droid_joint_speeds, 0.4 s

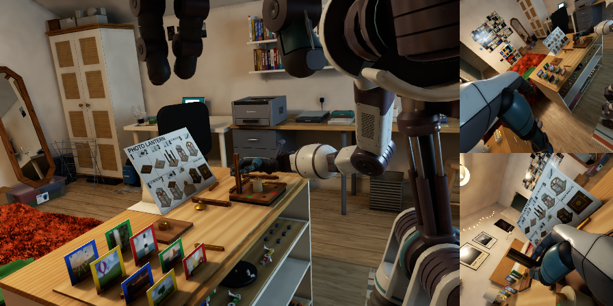R joints -5 32 40 67 125 -76 -9, 418 -649 128, 38 92 0, 92 -38 -5, 13, tips 22 42 153, 34 75 154, 9 76 154. L joints 90 127 -56 135 132 -72 -32, 247 454 572, 0 0 -100, -71 70 0, 119, tips 22 14 152, 30 -130 154, 6 -130 154. Torso joints 559. Base. Camera 202 705 568, 17 -95 -25, -98 -16 -8

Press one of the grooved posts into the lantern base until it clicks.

[0.03, 0.00, -0.02, -0.07, -0.01, -0.03, -0.05, 1.00, 0.002, 0.038, -0.018, -0.004, -0.020, -0.009, 0.000, -0.019, -0.006, 0.00, -0.01, 0.01, 0.00, 0.00, 0.00, 0.01, 0.00, 0.000, 0.000, 0.000, 0.000, 0.000, 0.000, 0.000, 0.000, 0.000, 0.000, 0.000, 0.000, 0.000]
